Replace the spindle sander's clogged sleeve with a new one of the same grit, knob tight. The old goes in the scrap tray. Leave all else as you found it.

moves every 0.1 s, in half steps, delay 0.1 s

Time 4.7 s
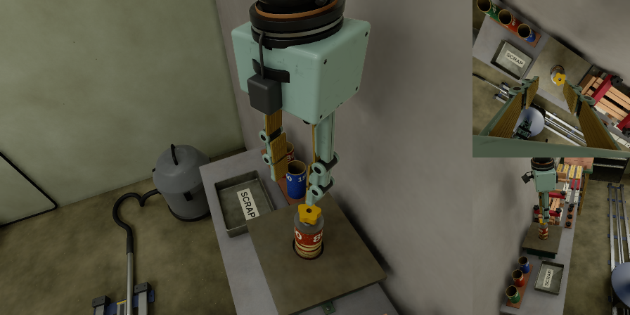C544 R511589320499600501563501423062e420445276

R506516492
hold
hold
hold
R505510498498502499489
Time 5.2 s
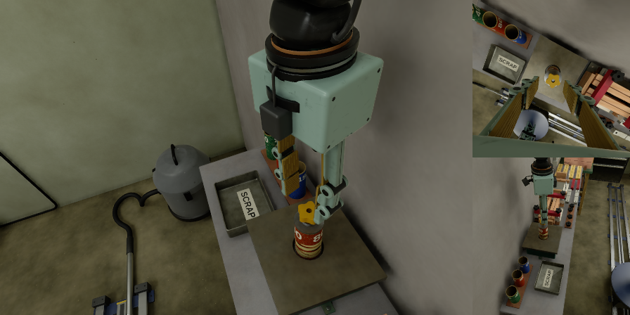C544 R513594317500600500558501418062e422447275

R508522497500504500487
R508536497500504500500
R504538497
R500530500
R500518500
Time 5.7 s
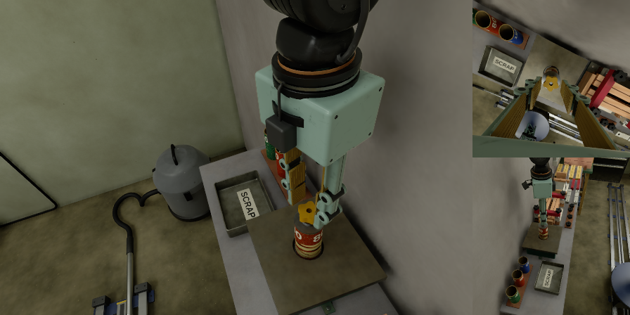C544 R514600317500600500556500417049e425450276

R500506500
hold
R500500500
R500500500500500500478
R500500500
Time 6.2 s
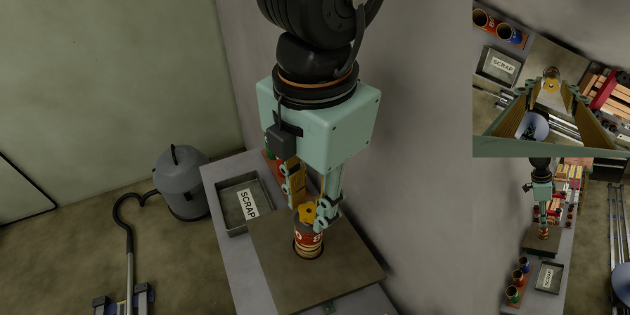C544 R514602317500600500556500417049e426451277

hold
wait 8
R501498498
hold
hold
R501498498500478500500
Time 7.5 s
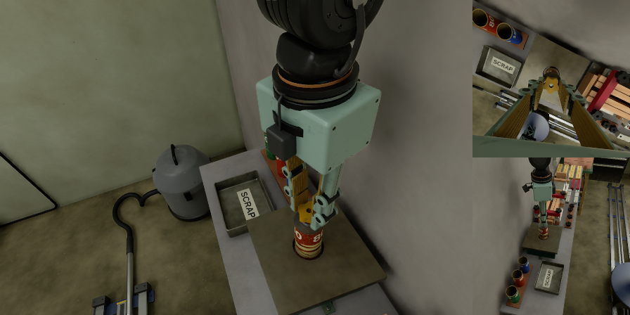C544 R514603317500600500556500417036e426451277

R501498498500454500500
R501498498500434500500
R501498498500422500500
R501498498500416500500
R501498498500416500500
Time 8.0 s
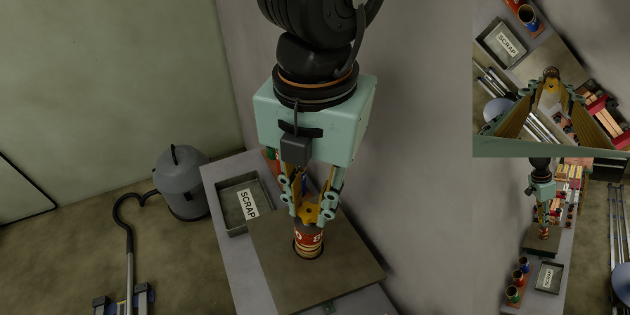C544 R514602317500600500589500454036e426451277

R501498498500416500500
R501498498500416500500
R501498498500414500500
R501498498500414500500
R501498498500416500500
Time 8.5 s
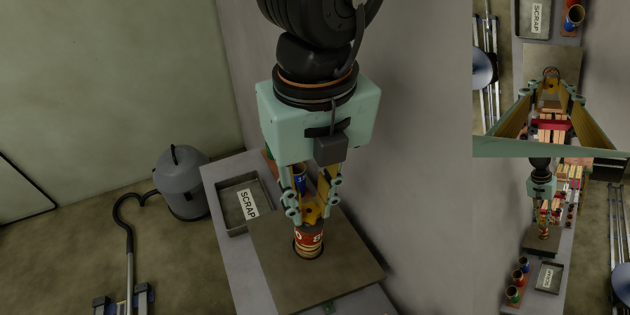C544 R514602317500600500596500529036e426451277

R501498498500416500500
R499498497500416500500
R499498497500414500500
R499498497500414500500
R499498497500416500500
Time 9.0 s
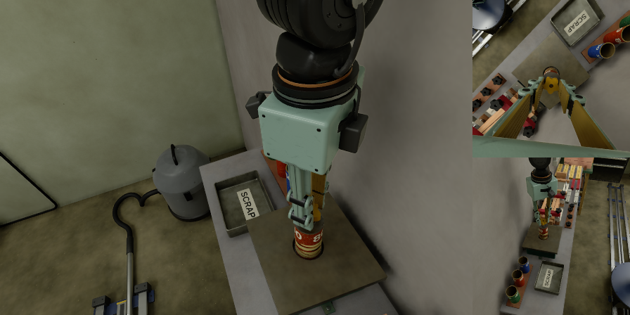C544 R515602317500600500549500587036e426451277

R499498497500416500500
R499498497500416500500
R499498497500414500500
R499498497500414500500
R499498497500416500500
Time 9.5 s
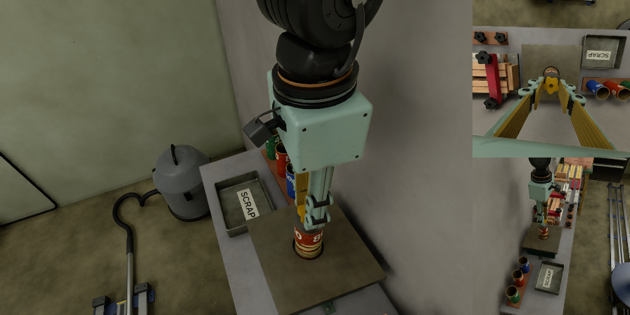C544 R515602317500600500475500597036e426451277

R499498497500416500500
R499498497500416500500
R499498497500414500500
R499498497500414500500
R499498497500414500500
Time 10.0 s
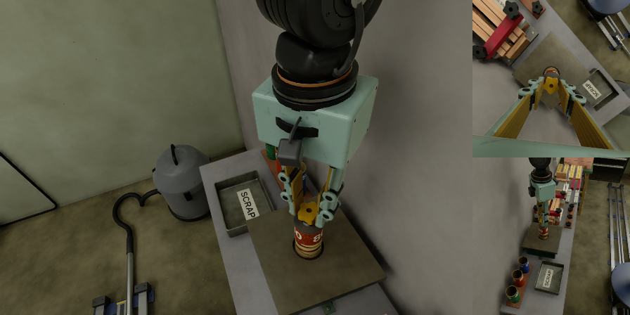C544 R514602317500600500415500553036e426451277

R499498497500416500500
R499498497500416500500
R499498497500416500500
R499498497500414500500
R501498498500414500500
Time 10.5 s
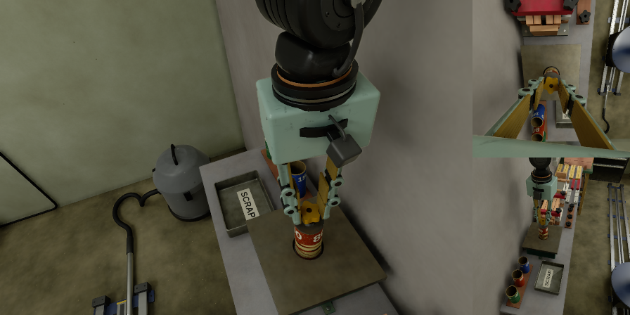C544 R514602317500600500402500480036e426450277

R501498498500416500500
R501498498500416500500
R501498498500414500500
R501498498500414500500
R501498498500416500500
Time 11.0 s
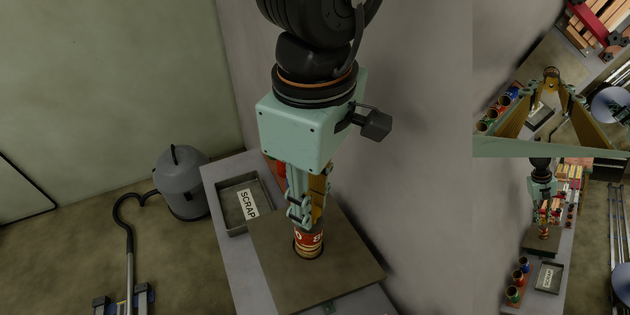C544 R514602317500600500443500417036e426451277

R501498498500416500500
R501498498500416500500
R501498498500422500500
R501498498500434500500
R501498498500456500500
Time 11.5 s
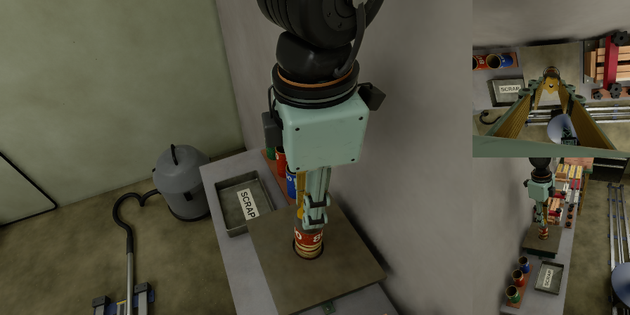C544 R514602317500600500512500401036e426451277

R501498498500480500500
hold
hold
R501498498500498500512
hold
hold
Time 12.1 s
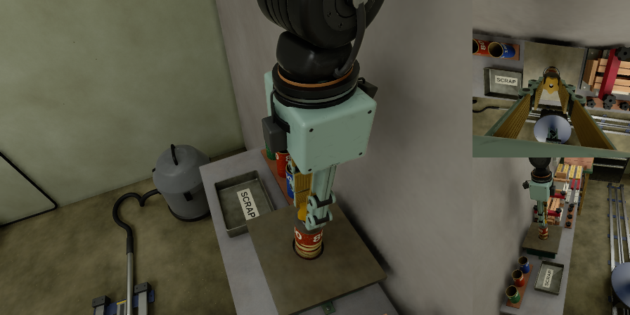C544 R514602317500600500526500404039e426451277

hold
R500502500500506500500
R500502500500524500500
R500500500500546500500
R500500500500566500500
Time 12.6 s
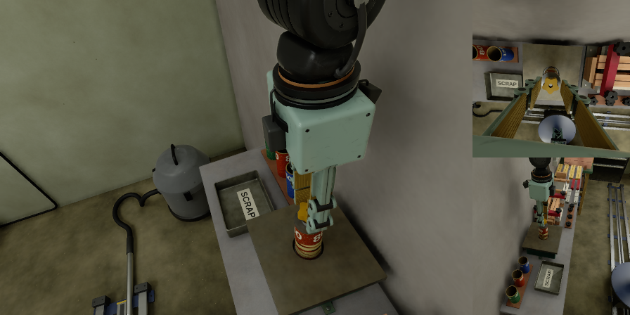C544 R515602316500600500515500401049e426451276

R500500500500578500500
R500500500500584500500
R500500500500584500500
R500500500500584500500
R500500500500584500500
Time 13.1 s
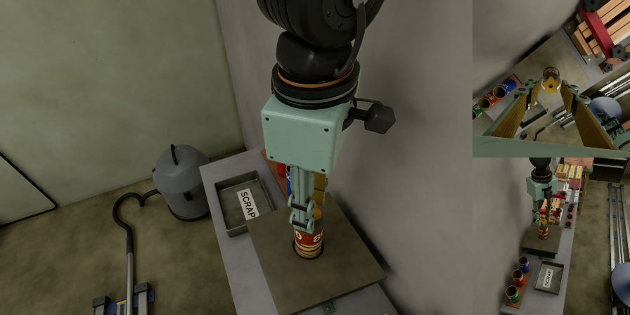C544 R515602316500600500446500416049e426450276

R500500500500584500500
R500500500500582500500
R500500500500584500500
R500500500500584500500
R500500500500584500500
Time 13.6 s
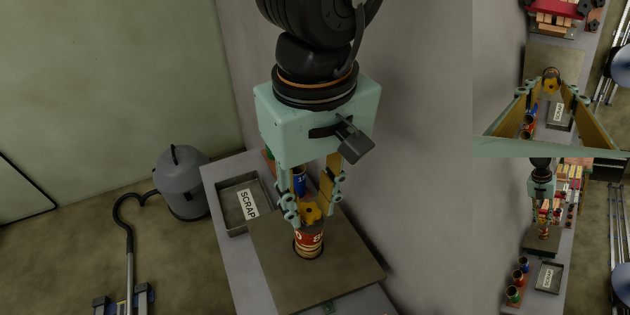C544 R515602316500600500403500477049e426450276

R500500500500582500500
R500500500500582500500
R500500500500584500500
R500500500500584500500
R500500500500584500500
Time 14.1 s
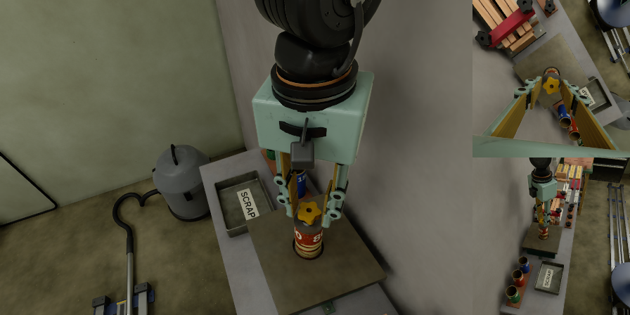C544 R515602316500600500414500551049e426450277

R500500500500584500500
R500502500502584501500
R500500500502582501500
R500498500500584500500
R499500502500584500500
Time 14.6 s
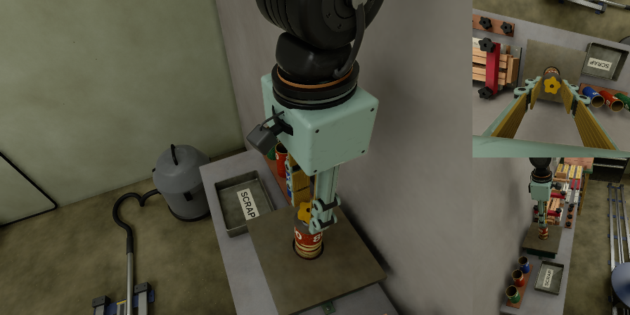C544 R515602316500600500472500596049e426450276

R499502502500584500500
R500500500500582500500
R500500500500582500500
R500500500500584500500
R500500500500584500500
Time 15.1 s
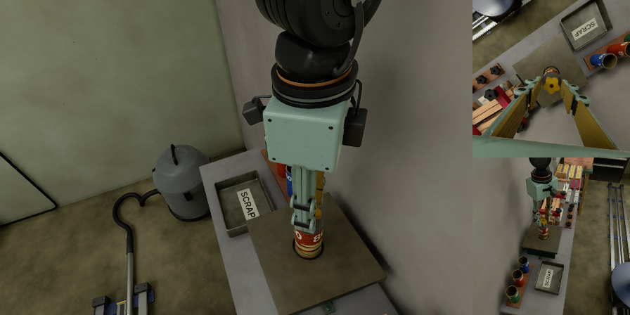C544 R514602316500600500547500588049e426450277

R500500500500584500500
R500500500502584501500
R500500500502584501500
R501500498500582500500
R500500500500582500500
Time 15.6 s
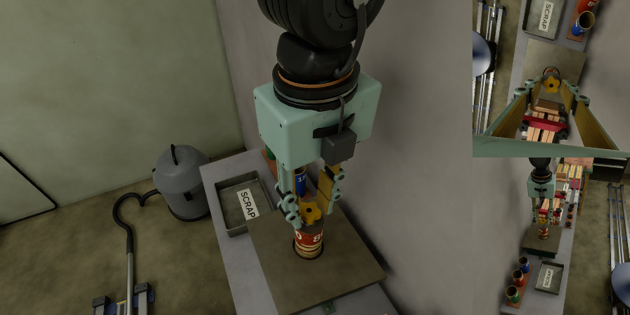C544 R515602316500600500595500531049e426451277

R500500500500584500500
R500500500500584500500
R500500500500584500500
R500500500500584500500
R500500500500584500500
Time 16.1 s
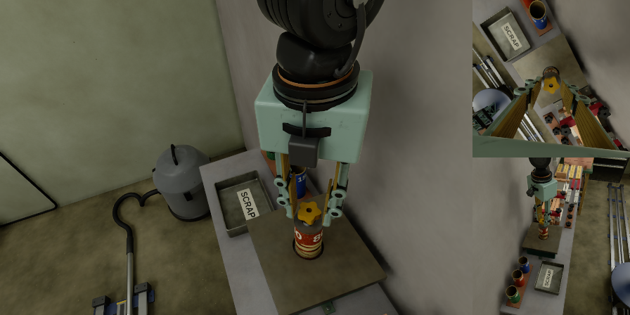C544 R515602316500600500590500456049e426451277

R500500500500574500500
R500500500500562500500
R500500500500540500500
hold
hold
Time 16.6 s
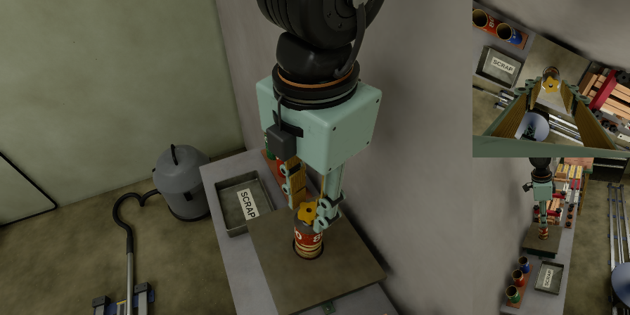C544 R515602316500600500555500416049e426451277

R500500500500500500483
hold
hold
hold
hold
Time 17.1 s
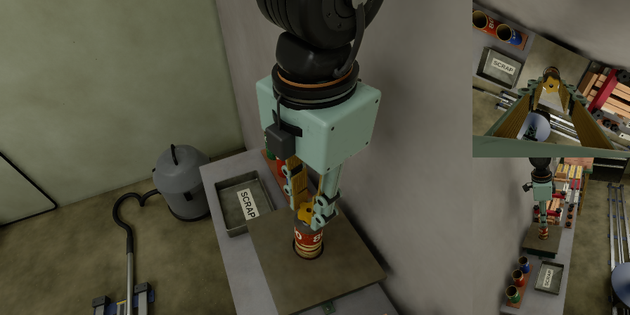C544 R514602317500600500554500416039e426451277

hold
R501500498500498500500
R501500498500484500504
R501500498500462500500
R501500498500440500500
R501500498500424500500
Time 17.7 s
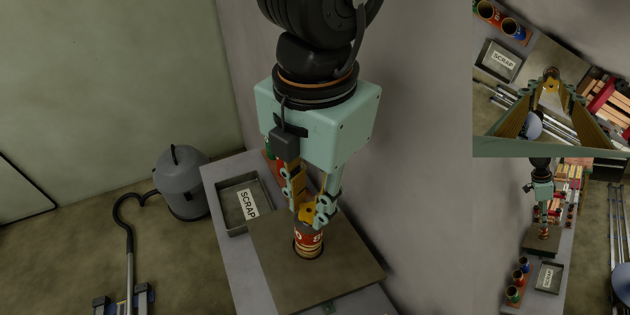C544 R514602317500600500569500427038e426451277

R501500498500418500500
R501500498500416500500
R501500498500414500500
R501500498500414500500
R501500498500416500500
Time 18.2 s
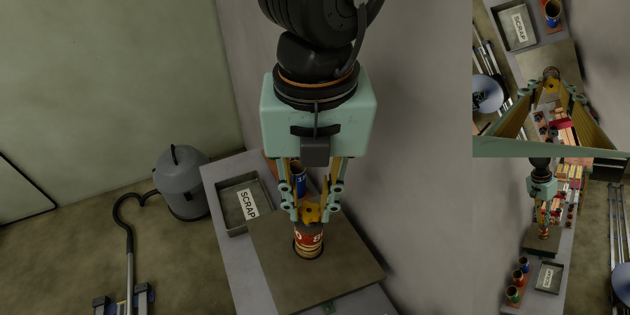C544 R514602317500600500600500493038e426451277

R501500498500416500500
R501500498500414500500
R501500498500414500500
R499500497500416500500
R499500497500416500500
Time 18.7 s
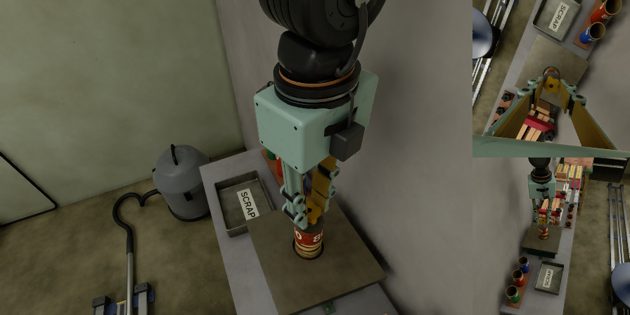C544 R515602317499600500577500564038e426451277

R499500497500416500500
R499500497501414498500
R499500497501414498500
R499500497500414500500
R499500497500416500500
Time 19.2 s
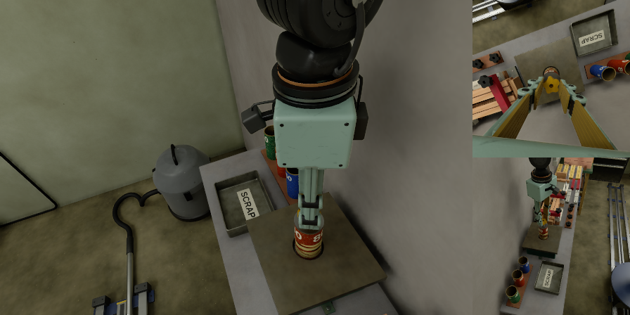C544 R515602317500600500511500599038e426451277

R499500497500416500500
R499500497500414500500
R499500497500414500500
R499500497500416500500
R499500497500416500500
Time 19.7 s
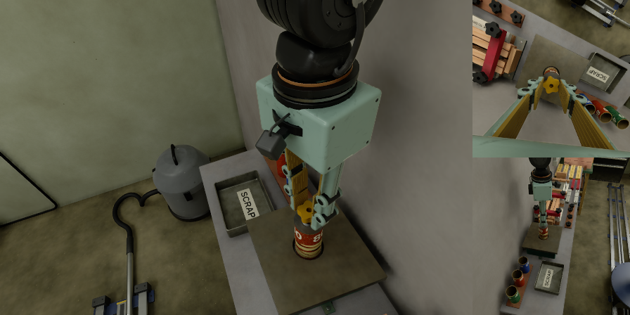C544 R515602317500600500439500579038e426450277

R499500497498414499500
R499500497498414499500
R499500497498416499500
R499500497498416499500
R499500497498414499500
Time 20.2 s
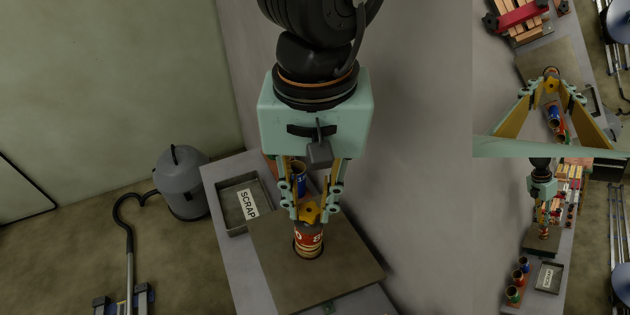C544 R514602317500600501401500516038e426450276

R499500497498414499500
R499500497498414499500
R499500497498414499500
R501500498498416499500
R501500498500416500500
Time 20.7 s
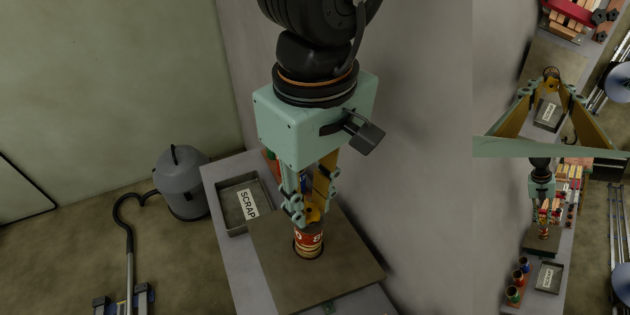C544 R514602317500600500418500442038e426451277

R501500498500414500500
R501500498501414498500
R501500498499416497500
R501500498500416500500
R501500498500420500500
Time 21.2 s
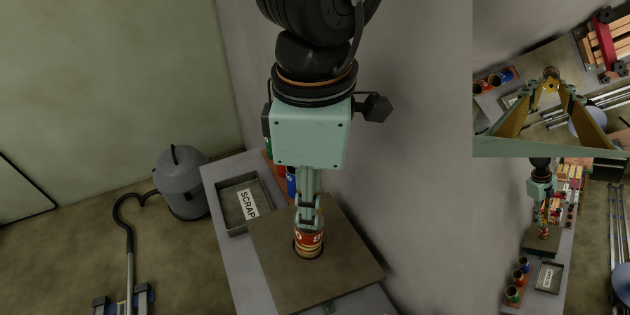C544 R514602317500600500481500402038e426450277

R501500498500430500500
R501500498501448498500
R501500498500474500500
R501500498500492500500
hold
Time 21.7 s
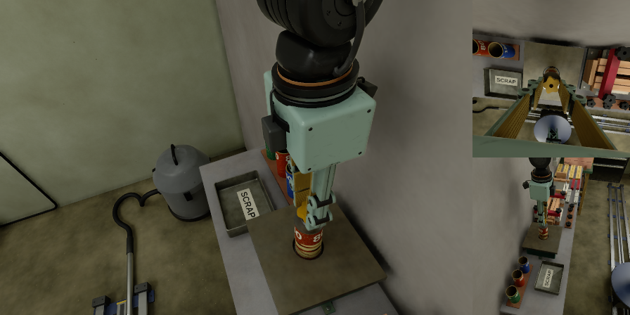C544 R514602317500600500526500403038e426451277

hold
R501500498500500500510
hold
hold
hold
hold
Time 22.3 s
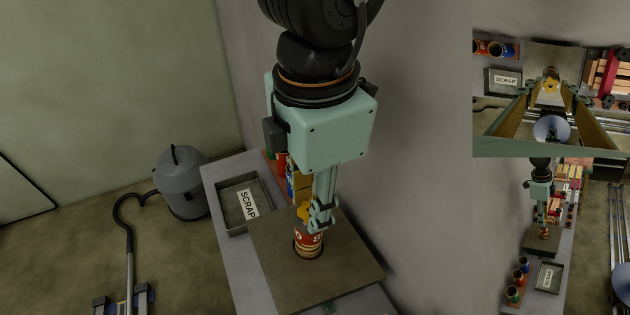C544 R515602316500600500527500404049e426450276

hold
R500500500500510500500
R500500500500530500500
R500500500500550500500
R500500500500568500500
R500500500500580500500
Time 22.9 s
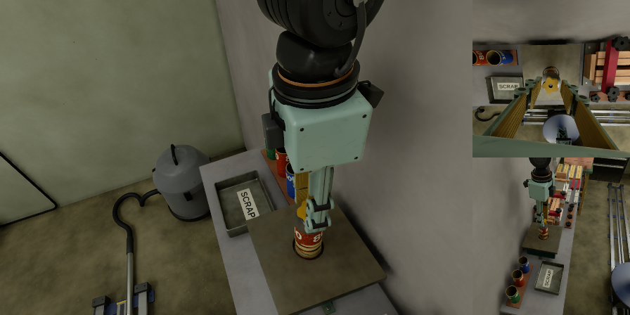C544 R515602316500600500507500400049e426450276

R500500500500584500500
R500500500500584500500
R500500500500584500500
R500500500500584500500
R500500500500584500500
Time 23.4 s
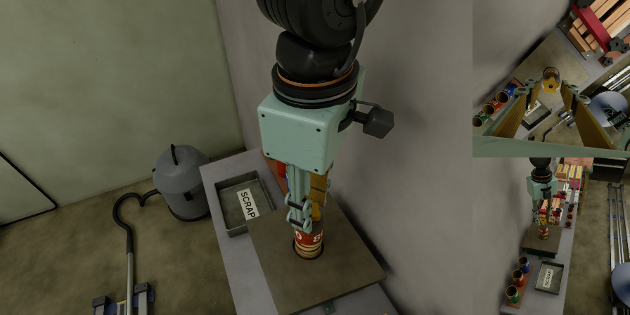C544 R515602316500600500437500422049e426450276

R500500500500582500500
R500500500500584500500
R500500500500584500500
R500500500500584500500
R500500500500582500500
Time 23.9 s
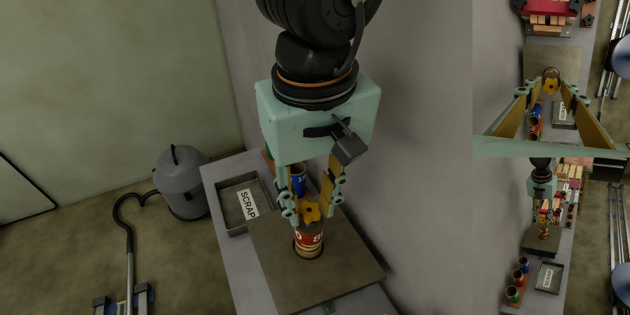C544 R515602316500600500401500488049e426450277

R500500500500582500500
R500500500500584500500
R500500500500584500500
R500500500500584500500
R500500500500582500500
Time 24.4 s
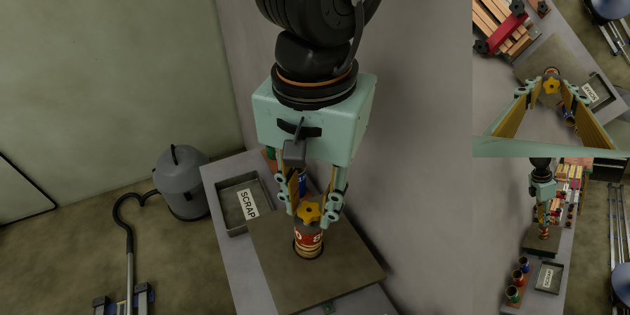C544 R515602316500600500420500560049e426450277

R500500500500584500500
R500500500502584501500
R500500500502584501500
R500500500500584500500
R499500502500582500500
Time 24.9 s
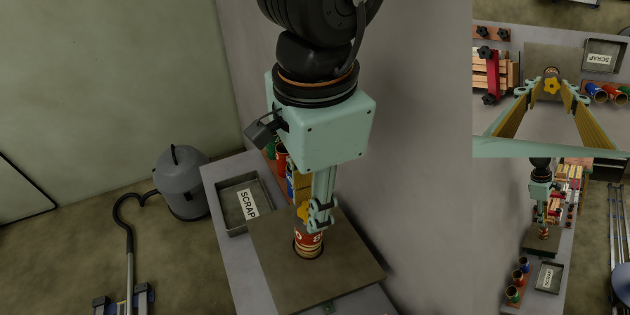C544 R515602316500600500483500599049e426450276

R500500500500582500500
R500500500500584500500
R500500500500584500500
R500500500500584500500
R500500500500584500500
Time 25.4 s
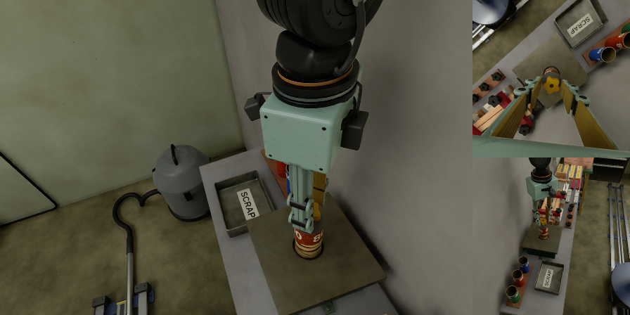C544 R514602317500600500556500583049e426450277

R500500500500582500500
R500500500500582500500
R500500500500584500500
R500500500500584500500
R500500500500584500500
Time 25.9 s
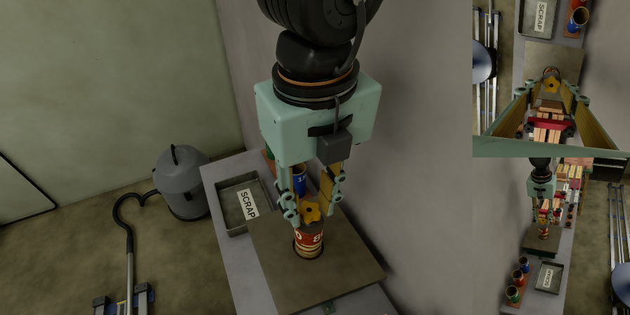C544 R515602316500600500598500521049e426451277

R500500500500584500500
R500500500500584500500
R500500500500582500500
R500500500500582500500
R500500500500572500500
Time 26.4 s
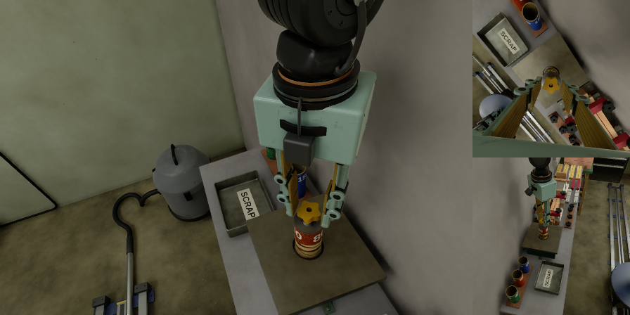C544 R515602316500600500585500447049e426451277

R500500500500560500500
R500500500501536498500
hold
R500500500500500500500
R500500500500498500483
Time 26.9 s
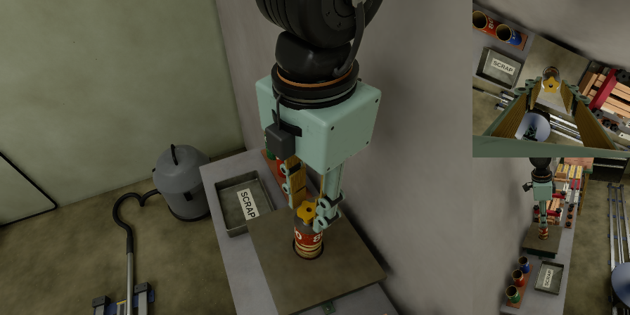C544 R514602316500600500554500416049e426450276

hold
R500500500500500500500
hold
R500500500
hold
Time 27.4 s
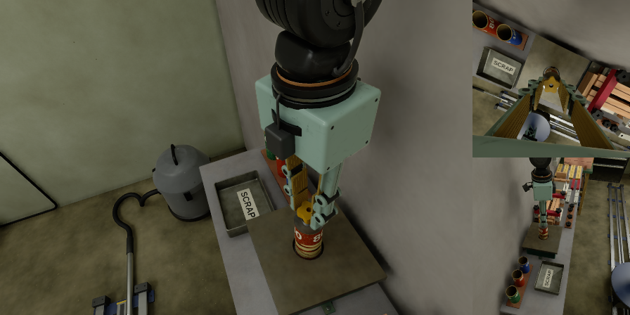C544 R514602317500600500555500416037e426450277

R501500498500498500500
R501500498500480500500
R501500498500458500500
R501500498500436500500
R501500498500422500500
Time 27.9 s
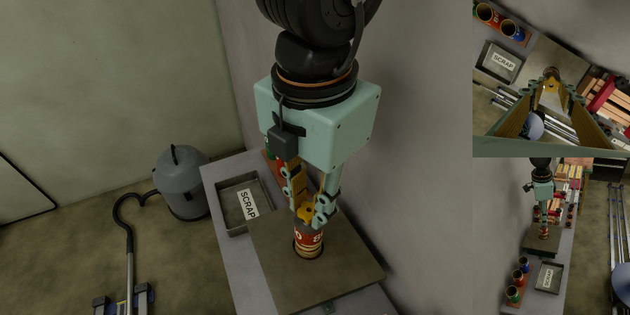C544 R514602317500600500566500425037e426450276

R501500498500416500500
R501500498500416500500
R501498498500416500500
R501498498498416499500
R500498500498414499500
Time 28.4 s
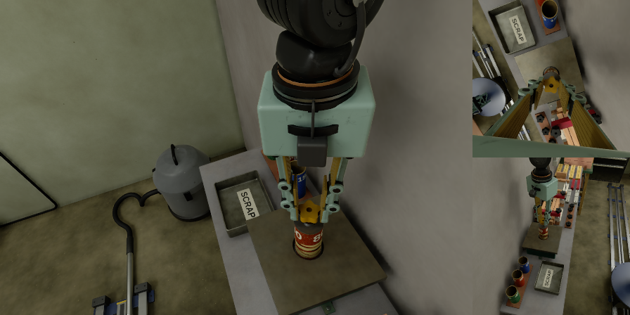C544 R514602317500600501599500488037e426450276

R500498500500414500500
R501498498500416500500
R501498498498416499500
R499498497498416499500
R498498499500416500500
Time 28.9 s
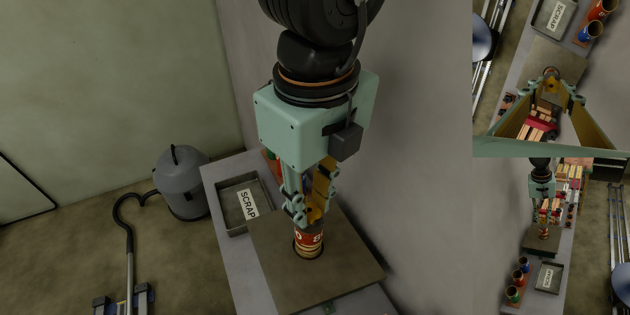C544 R515602317500600500579500561037e426451277

R498498499500418500500
R498498499500416500500
R499498497500416500500
R499496497500416500500
R499496497500416500500
